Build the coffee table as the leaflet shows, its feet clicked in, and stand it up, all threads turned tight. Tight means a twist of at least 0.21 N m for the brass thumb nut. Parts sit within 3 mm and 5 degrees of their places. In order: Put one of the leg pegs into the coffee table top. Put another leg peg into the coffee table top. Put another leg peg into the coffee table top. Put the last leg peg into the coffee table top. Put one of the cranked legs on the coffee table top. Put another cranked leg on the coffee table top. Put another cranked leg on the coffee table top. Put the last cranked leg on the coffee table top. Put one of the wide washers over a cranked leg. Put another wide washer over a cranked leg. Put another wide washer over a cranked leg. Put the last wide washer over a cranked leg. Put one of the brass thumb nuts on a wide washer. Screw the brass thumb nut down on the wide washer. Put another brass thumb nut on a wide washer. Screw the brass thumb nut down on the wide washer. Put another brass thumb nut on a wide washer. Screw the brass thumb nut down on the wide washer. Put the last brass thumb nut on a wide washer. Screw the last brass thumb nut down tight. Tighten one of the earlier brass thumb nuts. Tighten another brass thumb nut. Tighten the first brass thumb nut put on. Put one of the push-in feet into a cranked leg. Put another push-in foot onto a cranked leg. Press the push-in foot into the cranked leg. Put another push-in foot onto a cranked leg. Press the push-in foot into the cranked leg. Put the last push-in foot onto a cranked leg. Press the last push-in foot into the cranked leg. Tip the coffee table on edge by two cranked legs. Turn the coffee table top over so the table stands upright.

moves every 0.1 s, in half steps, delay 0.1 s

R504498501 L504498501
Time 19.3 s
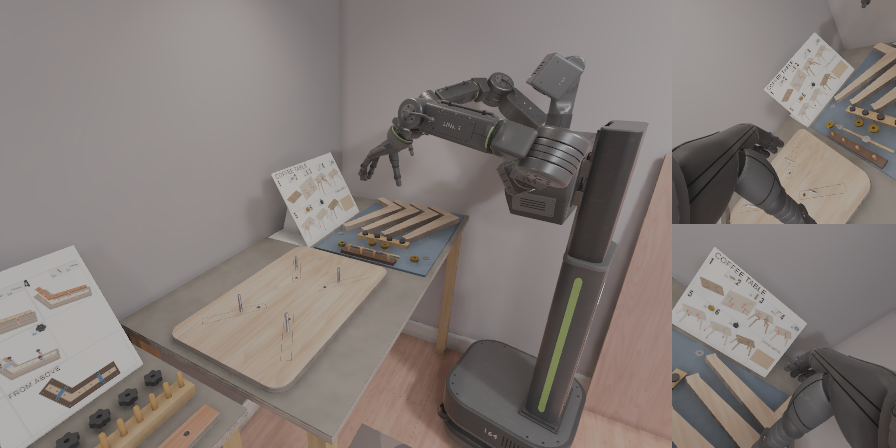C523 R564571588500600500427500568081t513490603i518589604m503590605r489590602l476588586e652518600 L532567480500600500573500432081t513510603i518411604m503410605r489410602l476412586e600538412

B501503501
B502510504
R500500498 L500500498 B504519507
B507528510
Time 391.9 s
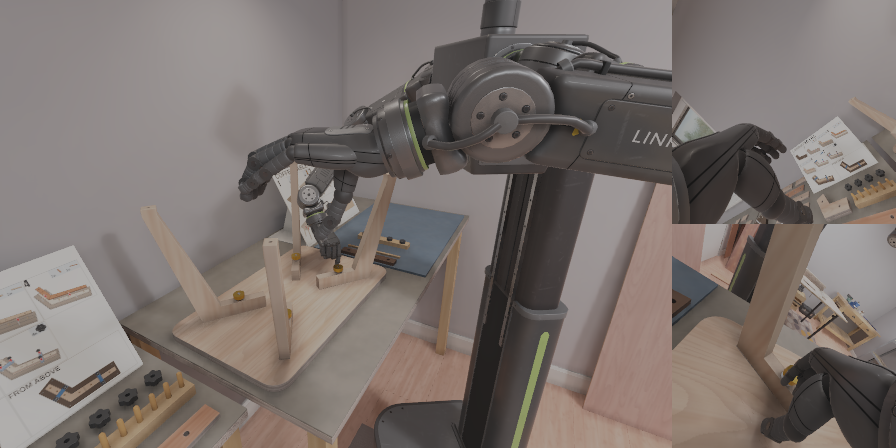C523 R496633491500600500558500419029t513510604i513566606m505537562r491533556l482533550e521541539 L487532334450585513582552478067t512501605i517421606m503421605r489421602l477420590e598518310

R512504492i500507499
R510504490i499507499
R509502488
R507502485i499507500
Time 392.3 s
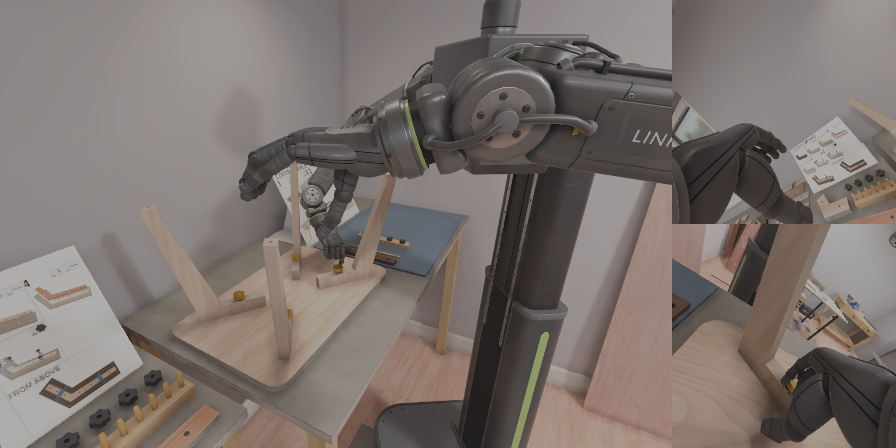C523 R499633491500600500558500419029t513510604i513567605m505537562r491533556l482533550e522541540 L487532334450585513582552478067t512501605i517421606m503421605r489421602l477420590e598518310

R505502485
R504502482i499505500
R502502482i498504500
R500502482
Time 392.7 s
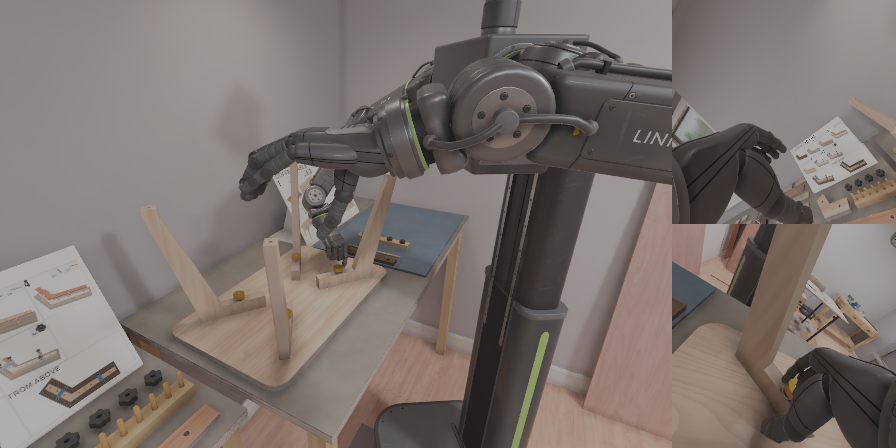C523 R501633489500600500558500419031t513510604i513570605m505537562r491533556l482533550e522541540 L487532334450585513582552478067t512501605i517421606m503421605r489421602l477420590e598518310

R498502483i498502500
R496502483
R492502482i499500499
R489502483i499499499
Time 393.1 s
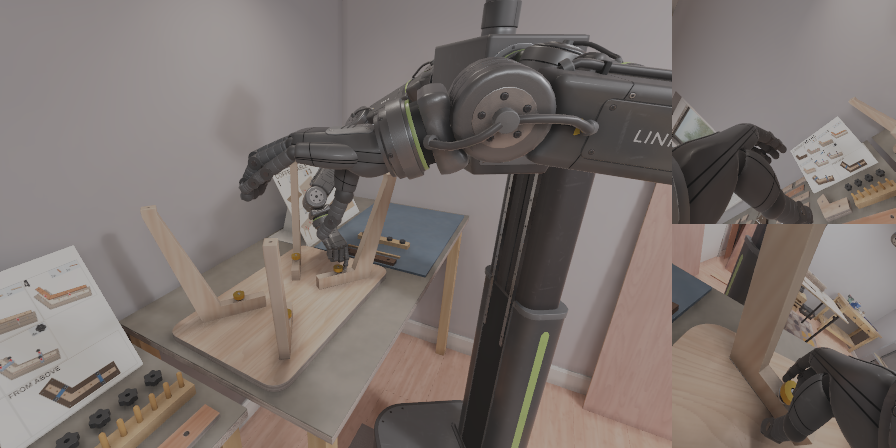C523 R501633486500600500558500419032t513510604i512572606m505537562r491533556l482533550e522541539 L487532334450585513582552478067t512501605i517421606m503421605r489421602l477420590e598518310

R487504485
R485502484i499498500
R484502488i499497500
R484502490i499496500
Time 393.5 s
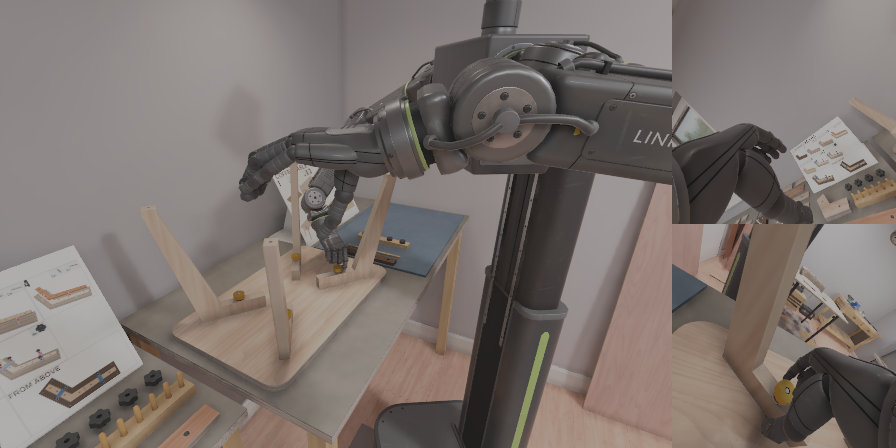C523 R500633484500600500558500419032t513510604i512572605m505537562r491533556l482533550e520542538 L487532334450585513582552478067t512501605i517421606m503421605r489421602l477420590e598518310

R483504494
R483504494i500494501
R482504498
R482504500i501494500
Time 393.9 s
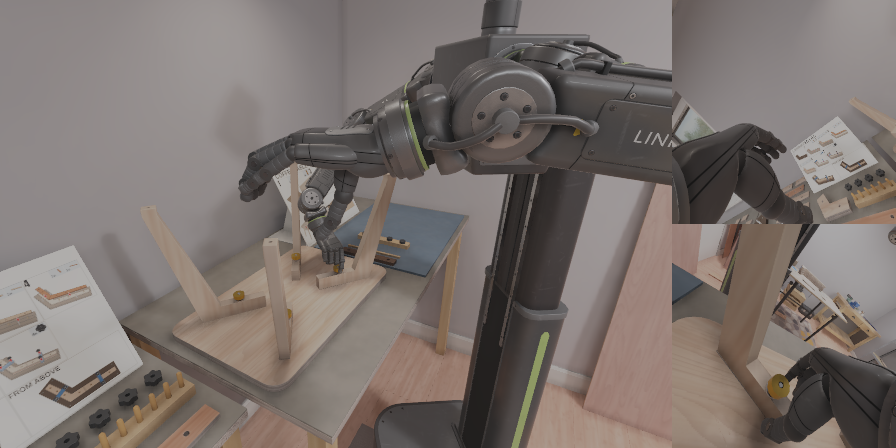C523 R498633483500600500558500419032t513510604i511572605m505537562r491533556l482533550e519543536 L487532334450585513582552478067t512501605i517421606m503421605r489421602l477420590e598518310

R483504502i501493500
R483504504i501492500
R484502507i502492500
R486502509i502492500
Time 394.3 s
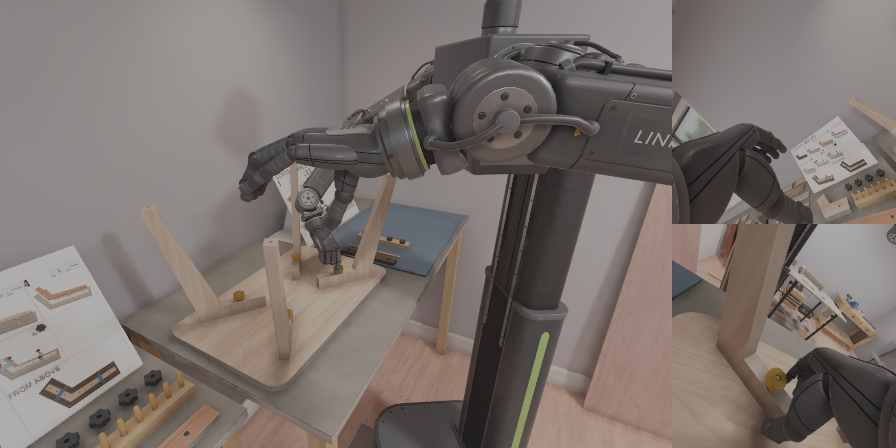C523 R495633483500600500558500419031t513510604i511571605m505537562r491533556l482533550e518543535 L487532334450585513582552478067t512501605i517421606m503421605r489421602l477420590e598518310

R487504512i502492500
R489504512i502492500
R493504513
R497504514
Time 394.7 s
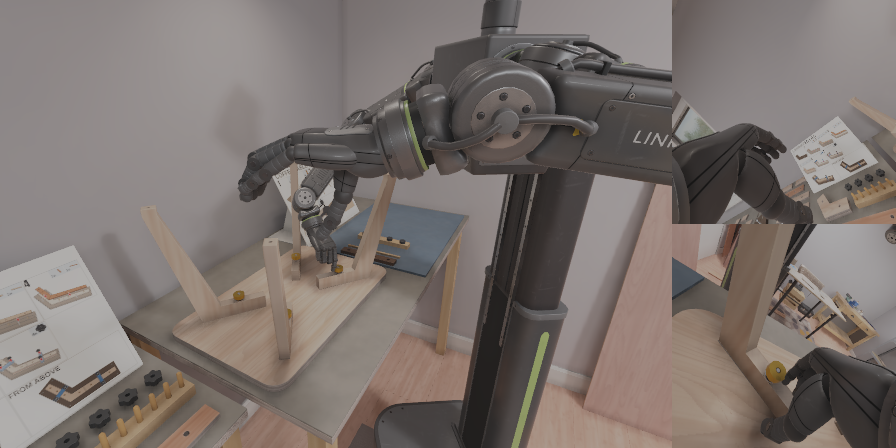C523 R493633485500600500558500418029t513510604i512567605m505537562r491533556l482533550e518543535 L487532334450585513582552478067t512501605i517421606m503421605r489421602l477420590e598518310

R499504514e510486521
R499504514i501499499
R501504515
R503504513i501502500
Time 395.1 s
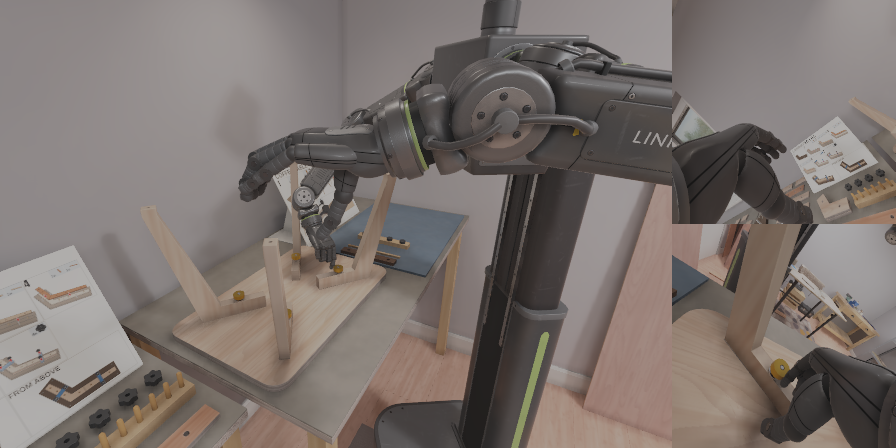C523 R493633487500600500558500418027t513510604i513563605m505537562r491533556l482533550e518542536 L487532334450585513582552478067t512501605i517421606m503421605r489421602l477420590e598519310

R506504511i501504501
R506502510i500505501
R507502508
R509504506i499504500
